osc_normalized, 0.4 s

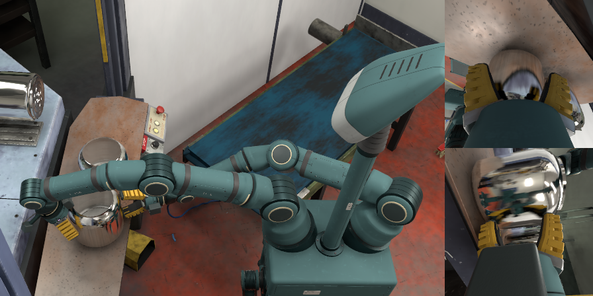R 134 637 361, -30 95 1, 0 -1 100, 68. L 51 795 382, 15 -29 -95, 88 47 0, 77. Camera -855 435 1812, 65 -6 -76, -2 -100 6

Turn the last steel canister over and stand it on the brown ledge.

[0.075, -0.184, 0.065, 0.000, 0.000, 0.000, -0.55, -0.094, 0.051, 0.296, 0.119, -0.009, 0.056, -0.51]
